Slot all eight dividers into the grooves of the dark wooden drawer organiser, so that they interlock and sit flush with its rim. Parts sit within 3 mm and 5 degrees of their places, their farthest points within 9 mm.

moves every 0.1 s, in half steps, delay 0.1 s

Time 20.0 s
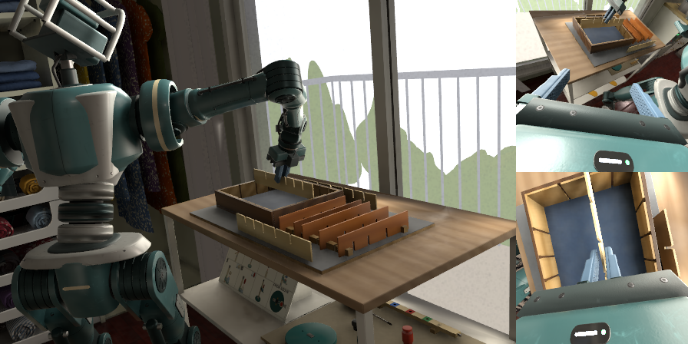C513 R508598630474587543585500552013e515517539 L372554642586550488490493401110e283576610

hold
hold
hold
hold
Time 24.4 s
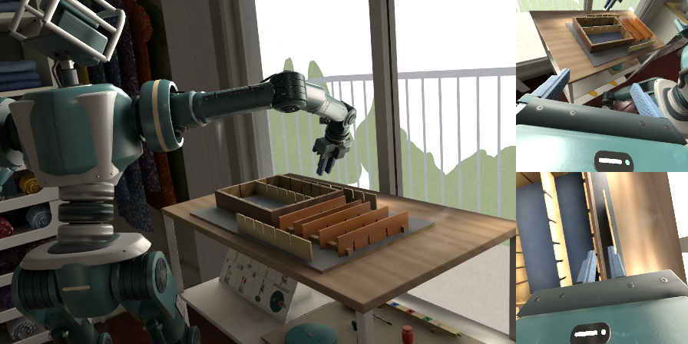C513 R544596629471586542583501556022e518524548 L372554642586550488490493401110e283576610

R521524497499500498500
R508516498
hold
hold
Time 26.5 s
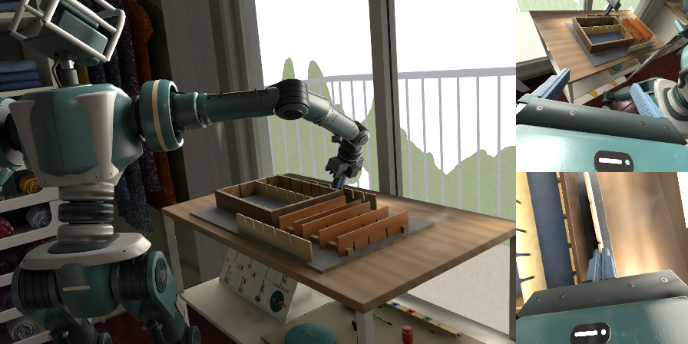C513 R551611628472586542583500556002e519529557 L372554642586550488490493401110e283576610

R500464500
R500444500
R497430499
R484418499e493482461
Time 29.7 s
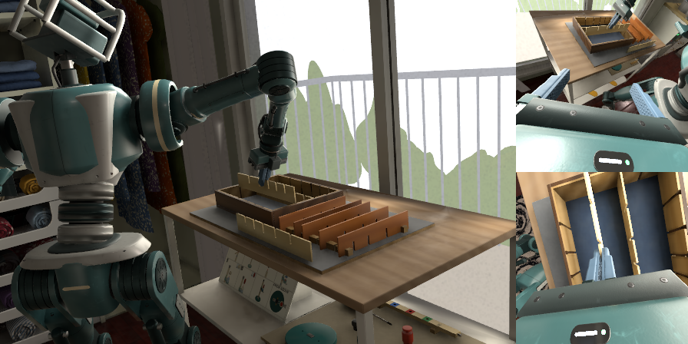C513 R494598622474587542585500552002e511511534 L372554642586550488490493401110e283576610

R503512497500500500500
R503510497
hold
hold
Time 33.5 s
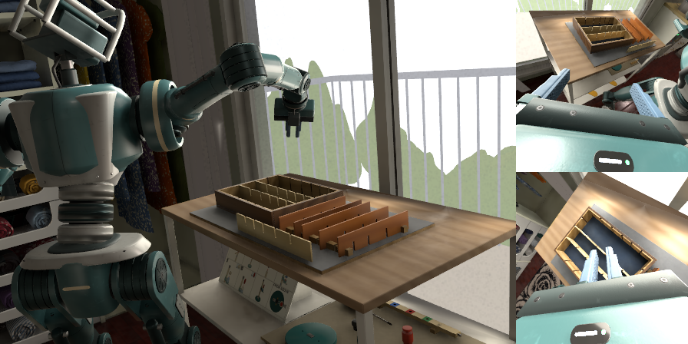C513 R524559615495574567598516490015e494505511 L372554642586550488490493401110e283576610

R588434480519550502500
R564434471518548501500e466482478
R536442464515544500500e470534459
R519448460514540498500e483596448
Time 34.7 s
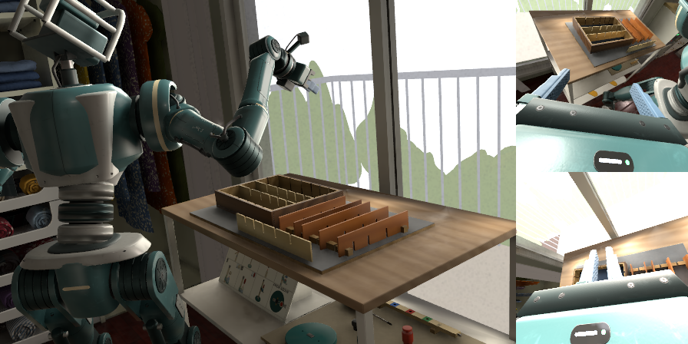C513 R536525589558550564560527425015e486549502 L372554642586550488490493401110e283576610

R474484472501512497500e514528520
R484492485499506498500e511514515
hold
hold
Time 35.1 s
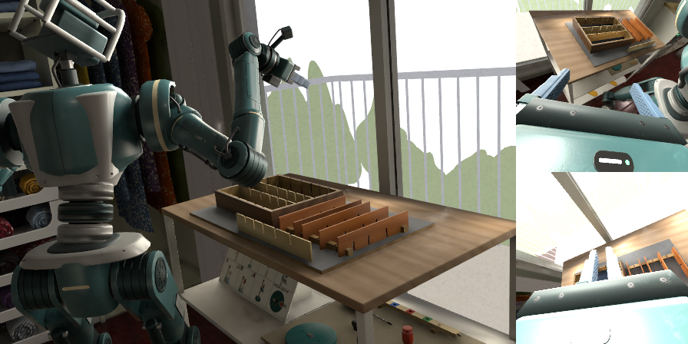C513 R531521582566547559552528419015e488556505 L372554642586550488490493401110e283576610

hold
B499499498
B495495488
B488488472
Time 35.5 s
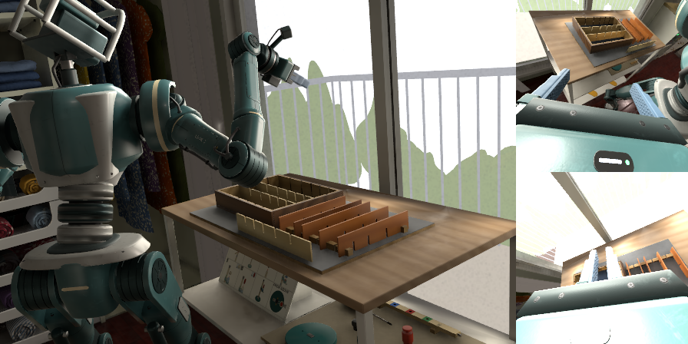C513 R531521582566547558552527419015e488555505 L372554642586550487489493401110e283576610

B481480456
B475474443
B470470433
B468468428
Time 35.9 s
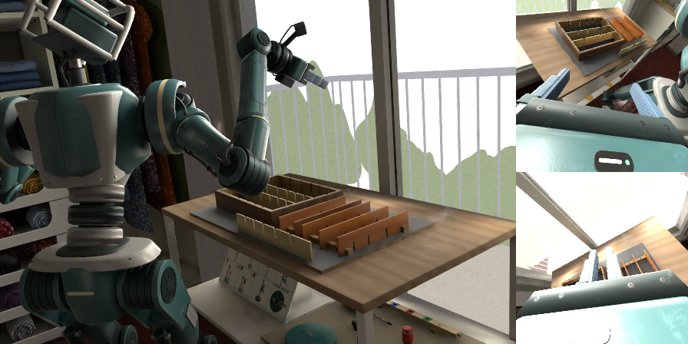C513 R542521553573548549540527413015e489555487 L393554634583550476476493403110e297576614

B468468428
B470470432
B473474440
B478479451
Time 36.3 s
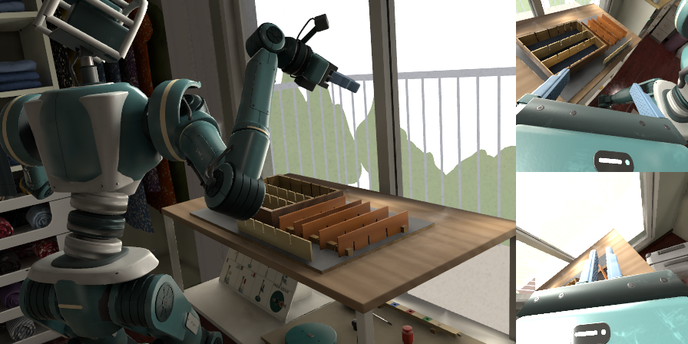C513 R551521507582548533522527406015e486555453 L422554617577550459457493410110e324576616

B486486467
B493493483
B498496492
B498493489
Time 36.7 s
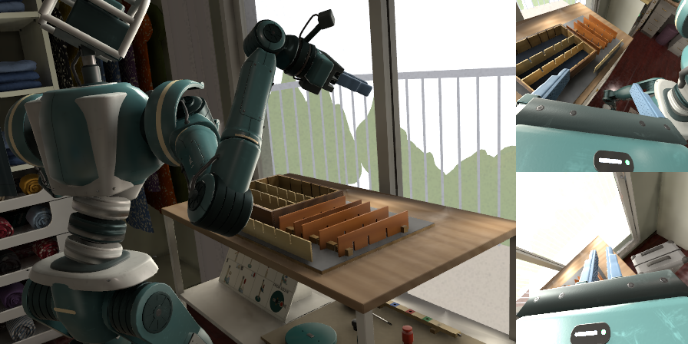C513 R552521487584547526514528405015e481556435 L432554608573550453449493414110e338576616

B496486477
R503502497 B492479465
B490473455
B488469449
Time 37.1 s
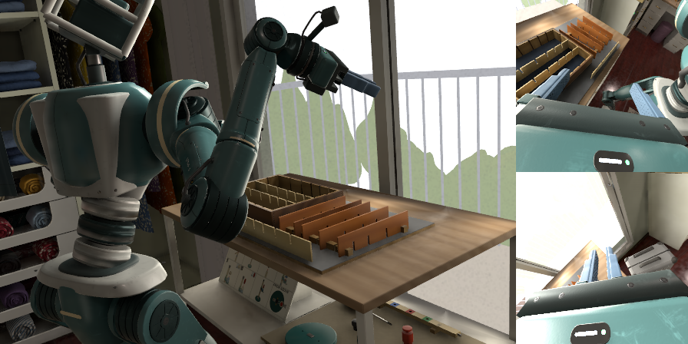C513 R554521472586547519507527404015e480555427 L443554601569550448443493418110e347576616

B487467444
B486465441
B486465441
B487467443
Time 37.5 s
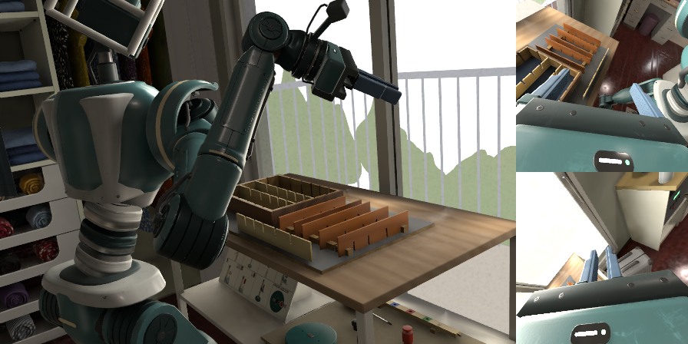C513 R554521437588547505491527404015e473555406 L466554582560550437430493429110e373576613

B488470449
B490474456
B492479465
B495486476
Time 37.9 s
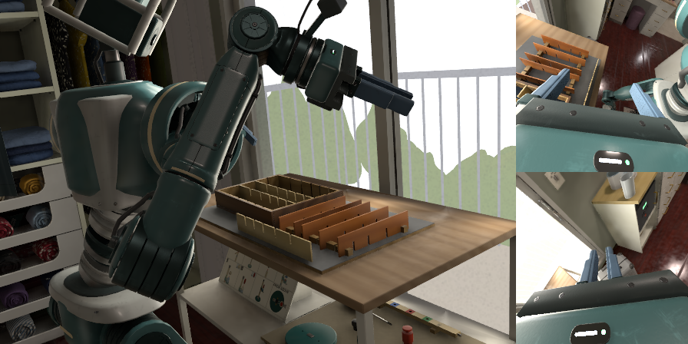C513 R549521407588547493477528407015e465555387 L483554563550550429421493439110e396576606

B497493487
B499497494
B501494490
B502487480
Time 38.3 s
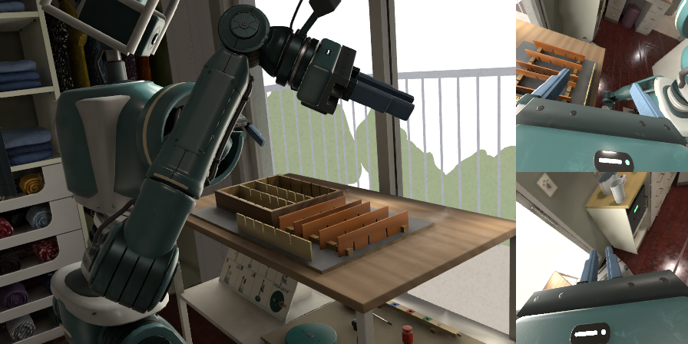C513 R547521400587547489474527407015e461555381 L486554558548550427419493442110e404576604

B502479468
B501473459
B501469452
B502466447
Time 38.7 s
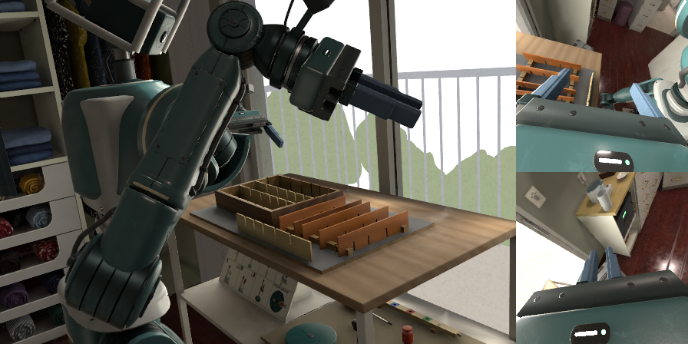C513 R544521382586547481465527410015e457555373 L499554546540550423413493450110e418576600

B502464444
B502464444
B502465445
B502467448
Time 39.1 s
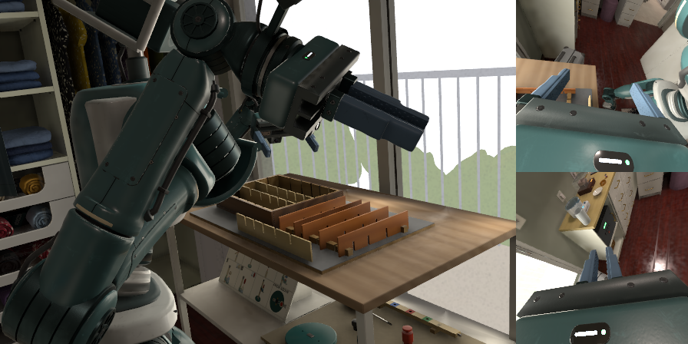C513 R535521354582548467451527417015e448555359 L517554522527550418407493465110e446576589

B501471454
B501476461
B501481470
B501488481
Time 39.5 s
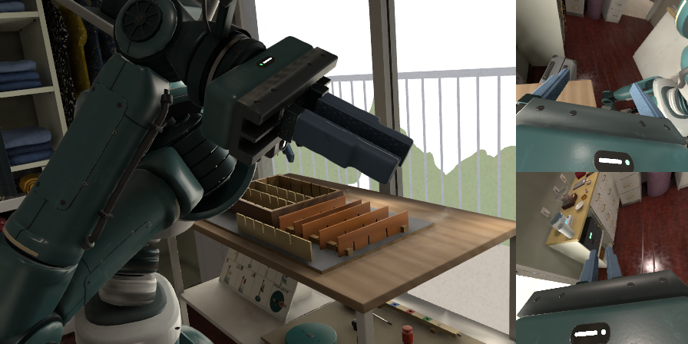C513 R524521332577548457441527424015e439555348 L529554502516550415403493477110e467576576

B501495492
hold
hold
hold
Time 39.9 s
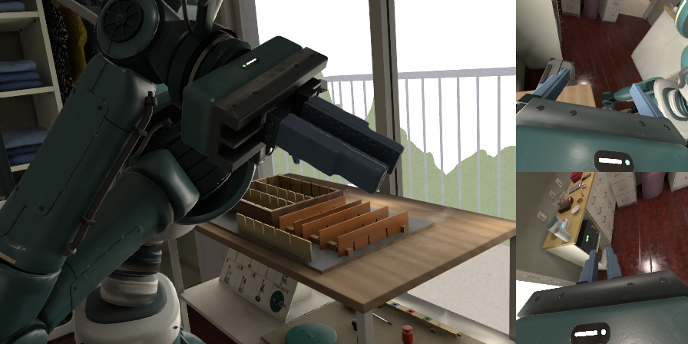C513 R522521329576547455439527426015e436555346 L530554498515550415402493479110e473576573

hold
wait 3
L499502503502500499500
L496506506504500500500e492490512
L494512511508500498500e486480522
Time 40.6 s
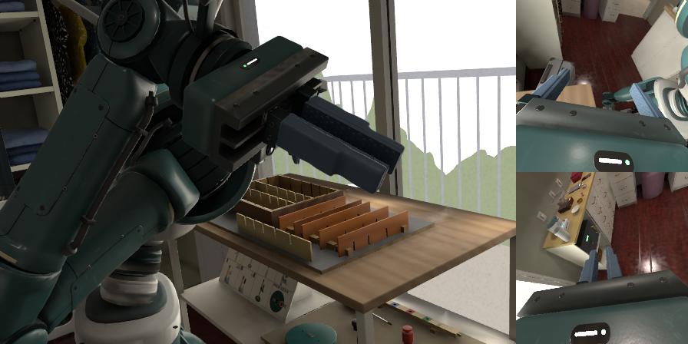C513 R523521329576547455439527426015e436555346 L530554498515550415402494479110e473576573

L490516518511500499500e479472531
L487522524514500498500e473464537
L485526531517500499500e466454542
L482528537520500500500e459446545
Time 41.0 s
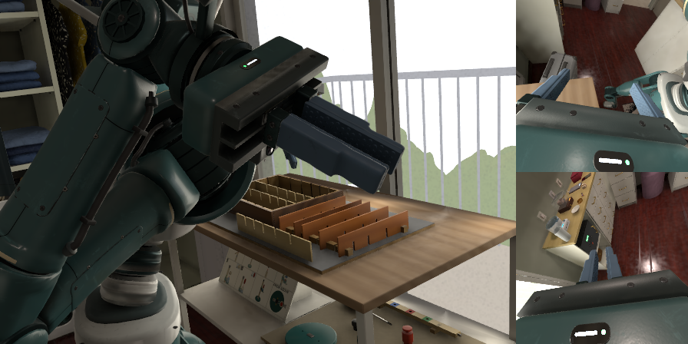C513 R523521329576547455439527426015e436555346 L529558501515556419402496479110e469571579

L477532546520498500500e450440545
L473534552519496502500e440436543
L471534557519496502500e436430538
L467532563520494504500e430422534
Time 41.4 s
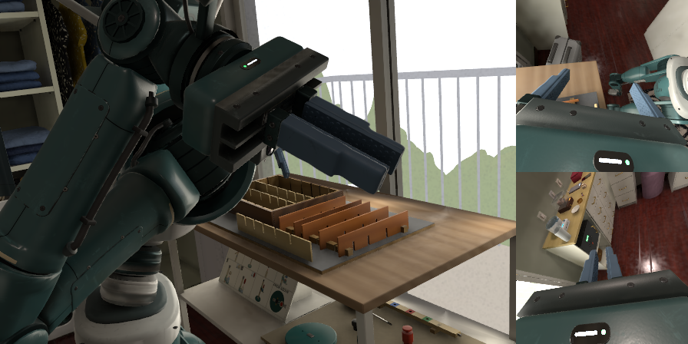C513 R522521329576547455439527426015e436555346 L524564510516567428403499477110e458559588

L465530567518490505500e422422527
L461526568515488504500e415428517
L456524568515486504500e414428509
L456522566513484505500e415430501
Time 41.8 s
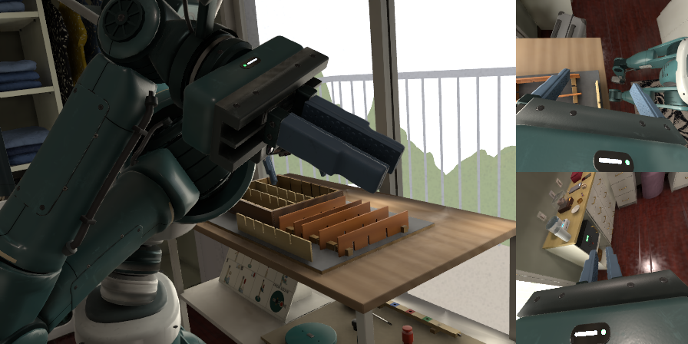C513 R523521329576547455439527426015e436555346 L517570524519576438404499470110e442543593

L457516564509484505500
L457512559508484503500
L458510552506482504500e425450481
L461508544505482502500e430460477
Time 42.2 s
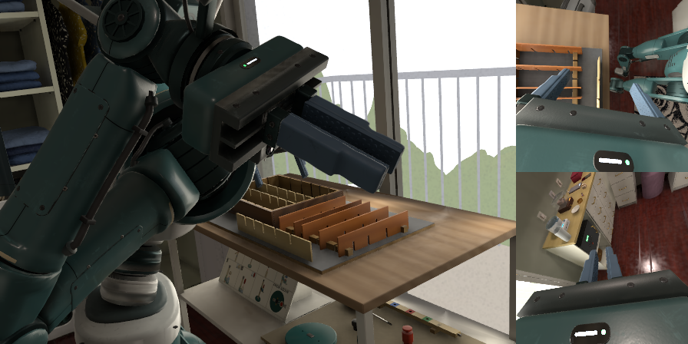C513 R523521329576547455439527426015e436555346 L508574537523581446409499459110e424529592

L465504538503484501500e440468475
L470504531503486501500e450472477
L476502524502488499500e461478478
L483502516502492499500e471486485
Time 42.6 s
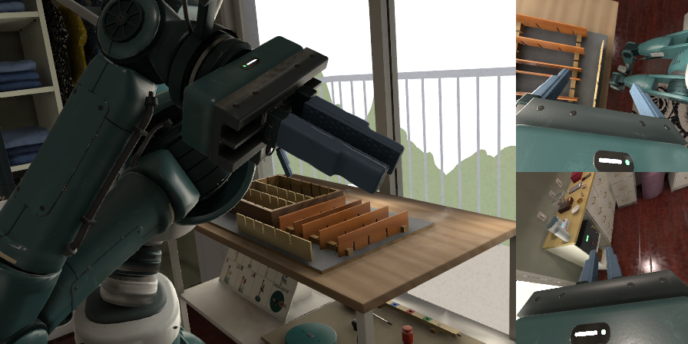C513 R522521329576547455439527426015e436555346 L500575545529582451414499448110e412522587

L490500511500496500500
L495500504500498500500
L499500503
hold
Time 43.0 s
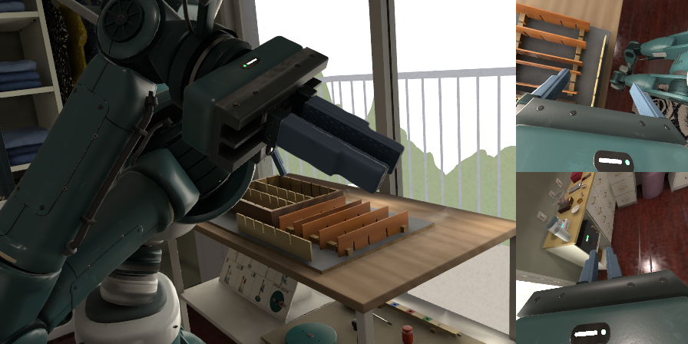C513 R523521329576547455439527426015e436555346 L498575547531582453417500445110e407519584

hold
L500518500500500500460
L499538498500500500460
L499558498500500500460
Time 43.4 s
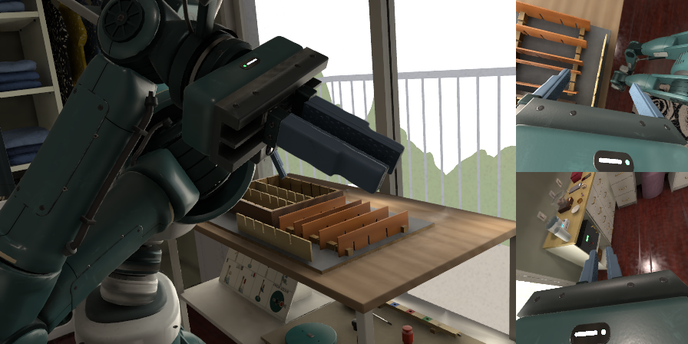C513 R522521329576547455439527426015e436555346 L498578547531582453417500445104e407519584

L501566497500500500460
L501568497500500500460
L501562497500500500460
L499548498500500500460
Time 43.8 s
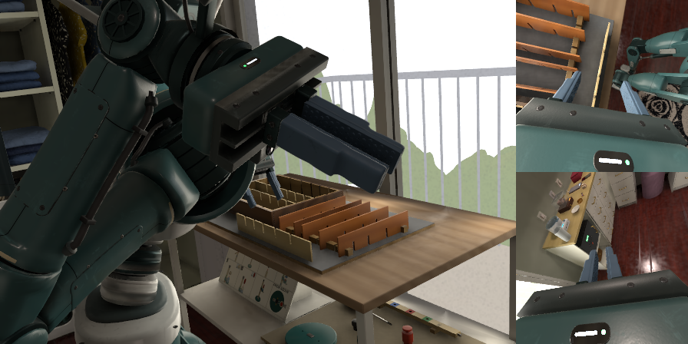C513 R523521329576547455439527426015e436555346 L498591547532582453417500445068e411521586

L497532499501500502460
L498516501501500502468
hold
hold
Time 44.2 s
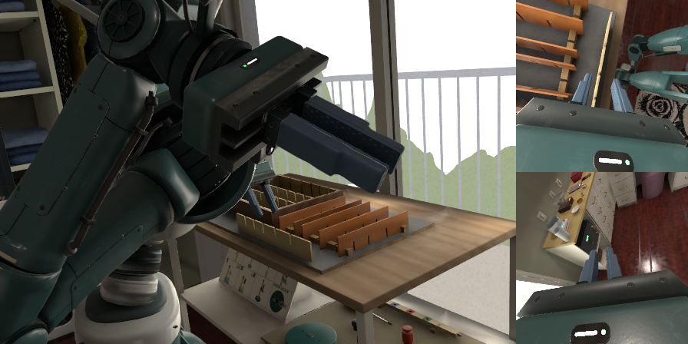C513 R523521329576547455439527426015e436555346 L498597547531583453417499445032e414522588

hold
L504516498501500497500
L505534498
L504546498
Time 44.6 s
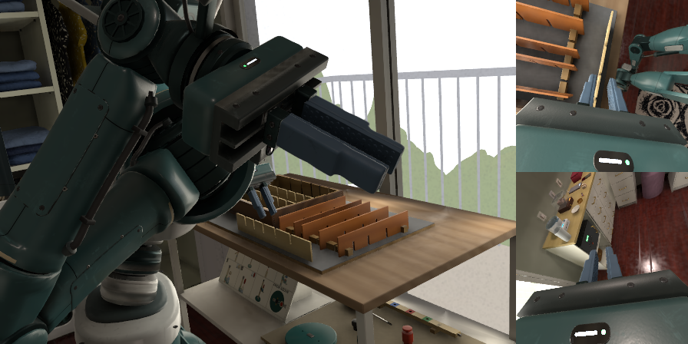C513 R522521329576547455439527426015e436555346 L498599547532582453417501445022e414523588

L502546499
L501540502
L500530500
L500516500
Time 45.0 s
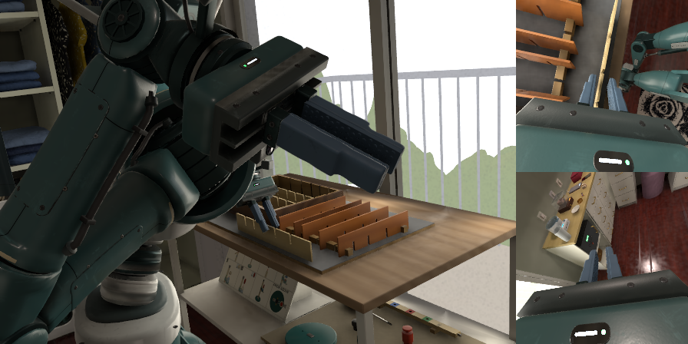C513 R523521329576547455439527426015e436555346 L499608547532582453417501445022e418526590

hold
hold
L500500500500500500478
hold
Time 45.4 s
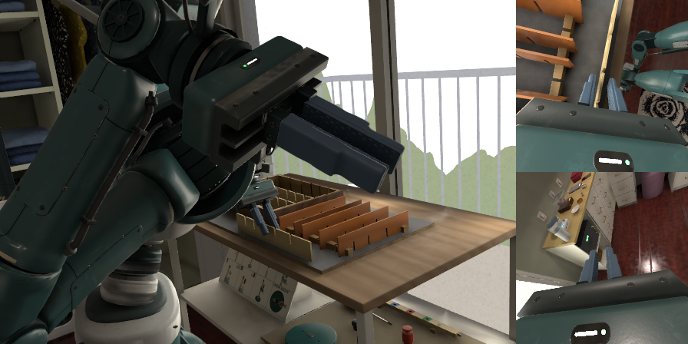C513 R522521329576547455439527426015e436555346 L499609547532582453417501445022e419527590

hold
hold
hold
hold
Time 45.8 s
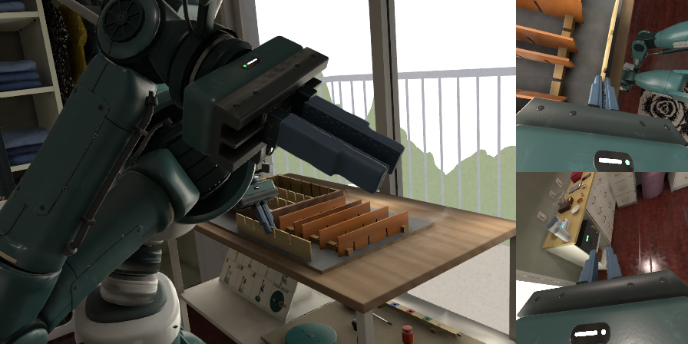C513 R522521329576547455439527426015e436555346 L499609547532582453417501445003e419527590

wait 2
L500484500
L500464500
L501442502
L502428505500496500500
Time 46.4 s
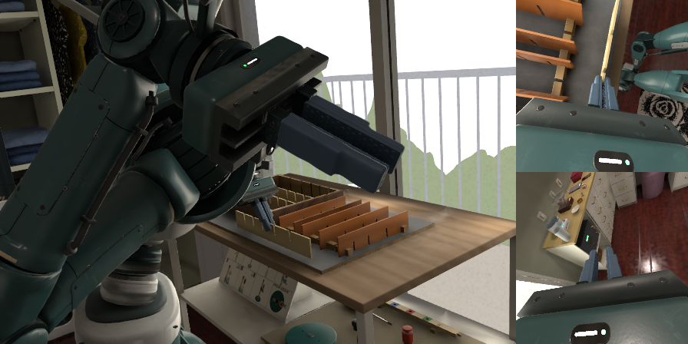C513 R523521329576547455439527426015e436555346 L499606547532582453417501445003e418525590

L507420516500484500500
L514422531500468500500e461478478
L520444548500452500500
L523468560500442500500
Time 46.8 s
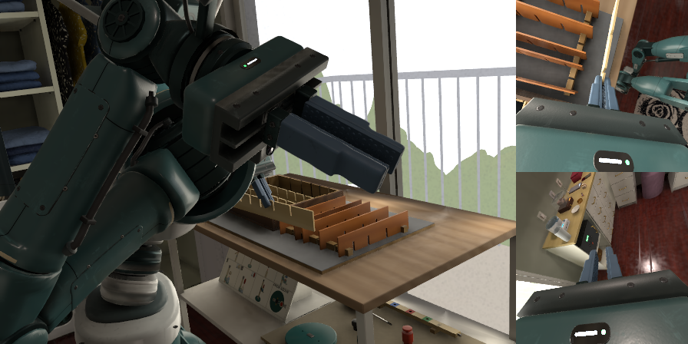C513 R523521329576547455439527426015e436555346 L500590550537583458424501435003e410520586

L524484566500436500500
L523492569500436500500
L523496569500436500500
L521498570500436500500
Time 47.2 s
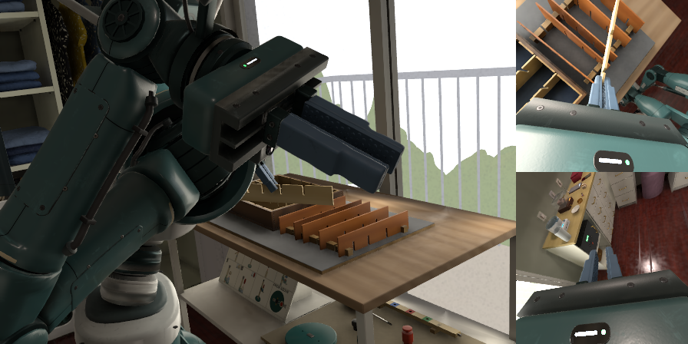C513 R522521329576547455439527426015e436555346 L505586563551583477459500409003e406516583

L520500568500434500500
L518500569500434500500
L518500569500434500500
L516502569500434500500
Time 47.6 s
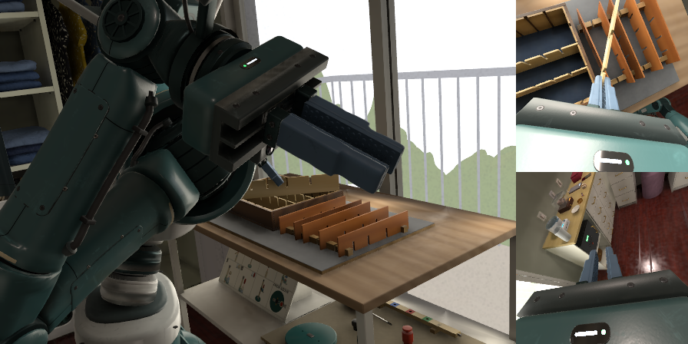C513 R522521329576547455439527426015e436555346 L509585578556583502504500400003e408515584

L516502568500434500500
L516500568502436499500
L514500569502434499500
L511502568500434500500
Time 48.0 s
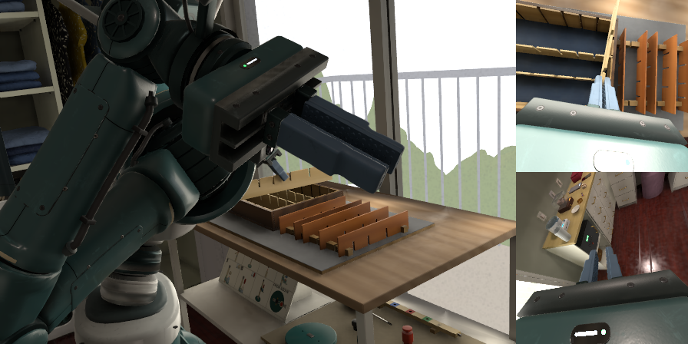C513 R522521329576547455439527426015e436555346 L512586592549583527548500412003e414521588

L510502566500434500500
L510502566500436500500
L512502565500436500500
L509502564500434500500
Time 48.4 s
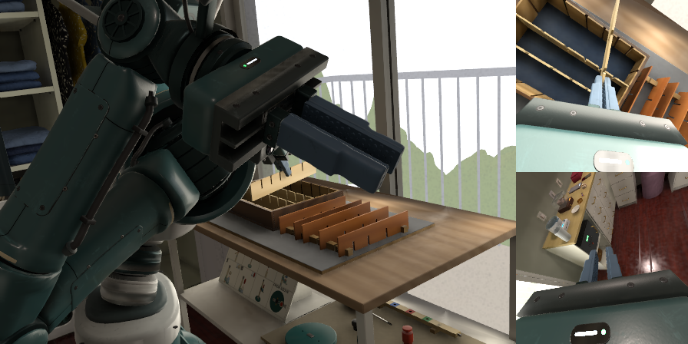C513 R523521329576547455439527426015e436555346 L514586606531583546583500444003e424529592

L509502562500434500500
L509502562503436501500
L510504559503436501500e573532502
L510506559502436499500e578530497
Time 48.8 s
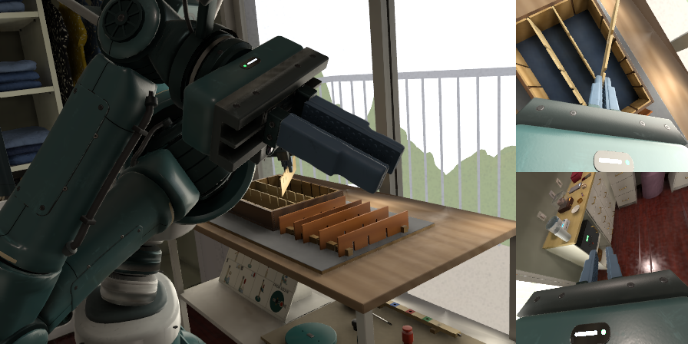C513 R522521329576547455439527426015e436555346 L516587619507584554599500488003e437539594

L509506558502440499500e572526494
L508508551500444500500
L507508543502450499500
L505512535502460499500
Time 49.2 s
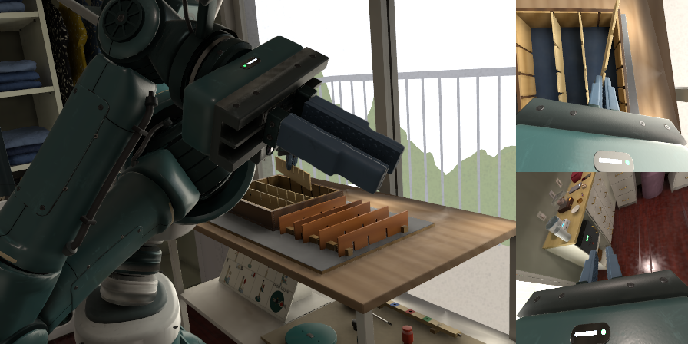C513 R522521329576547455439527426015e436555346 L518588631483584552595500532003e453545593

L502516523502472499500
L502516514500484500500
L501512506
L501504502500498500500
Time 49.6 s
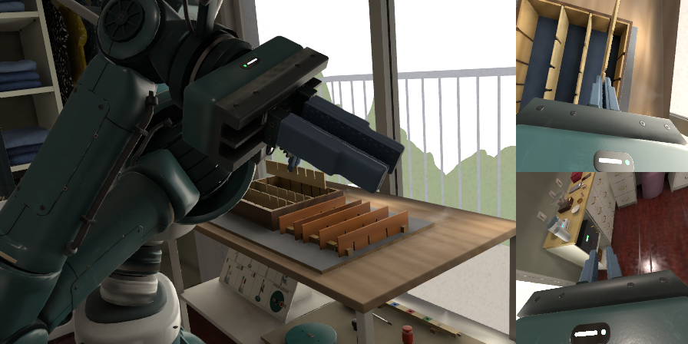C513 R523521329576547455439527426015e436555346 L518591636472584546585500552003e462547590

hold
hold
L502506499499500498500
L503512501
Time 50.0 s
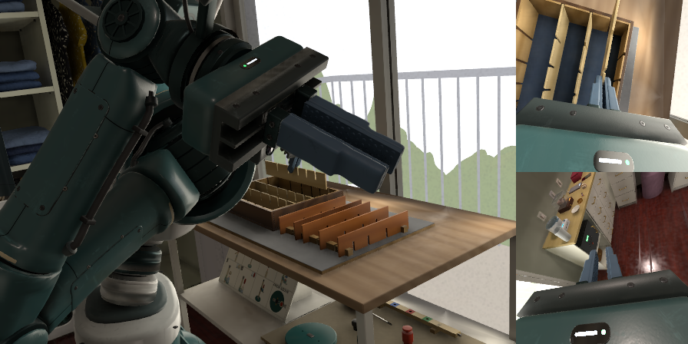C513 R523521329576547455439527426015e436555346 L519592636471584546585500553003e463547590

L503514501499500498500
L500512500
L499510498
L500508500
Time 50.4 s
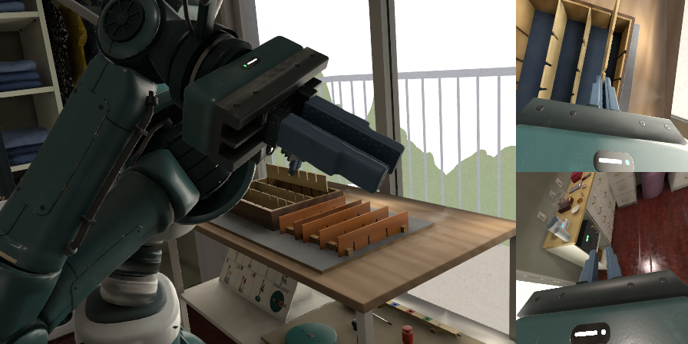C513 R523521329576547455439527426015e436555346 L519594637472584546585499553003e463548590

L499506503
L498506505
L499506503
L500508500
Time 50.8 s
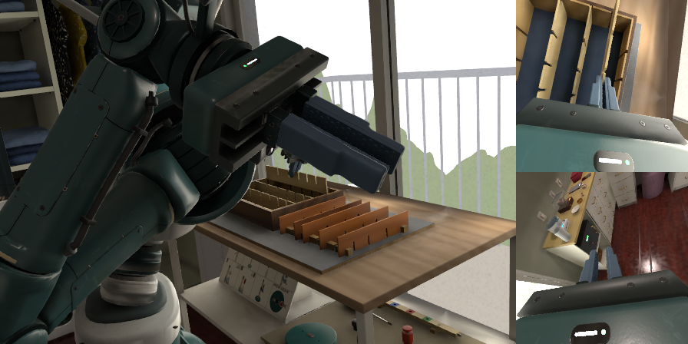C513 R523521329576547455439527426015e436555346 L519596637472584546585500553003e463548590

L502512499
L503512497502500499500
L504510498
hold
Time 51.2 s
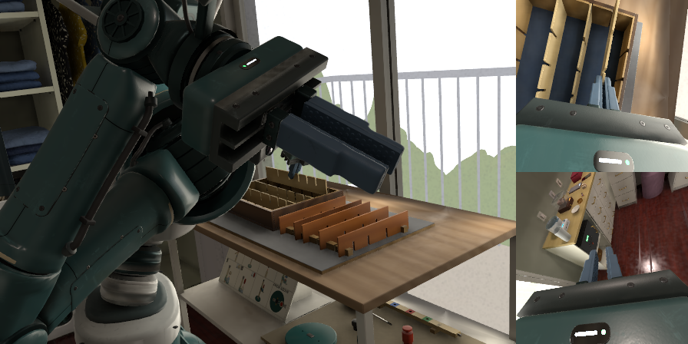C513 R522521328576547455439527426015e436555346 L519597637472584546585499553003e462549590

hold
hold
L502506499
L502512499
L501520497
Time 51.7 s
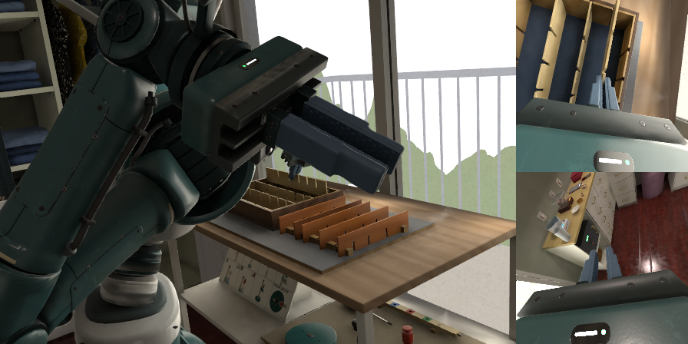C513 R522521329576547455439527426015e436555346 L519598636472584546585499553003e462549590

L502524499
L500530500
L500534500
L500534500
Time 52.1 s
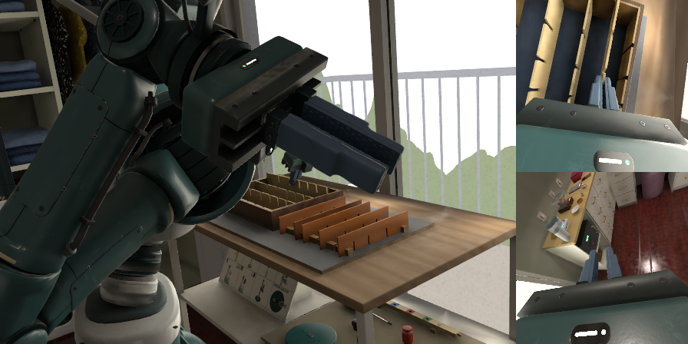C513 R522521329576547455439527426015e436555346 L519603636472584546585499553003e463551589

L500530500
L500526500
L500522500
L500520500
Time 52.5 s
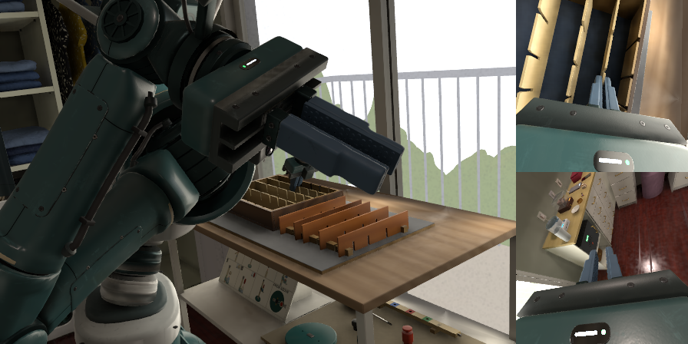C513 R522521328576548455439528426015e436555346 L519608636472584547585498553003e463553589

hold
hold
L500512500
L500506500498500501513
L500504500
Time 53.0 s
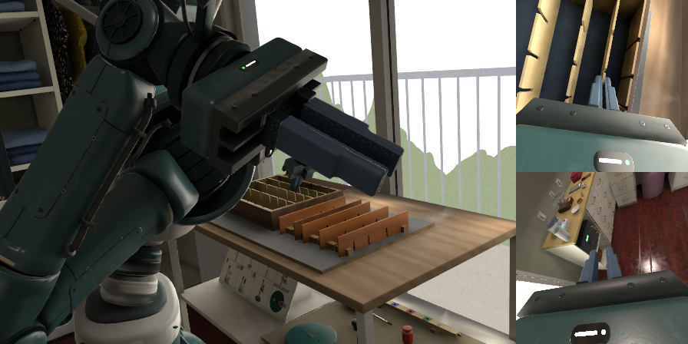C513 R522521328576547455439527426015e436556346 L519608636472584547585498553005e463553588

hold
hold
L500496500500500500503
L501482502
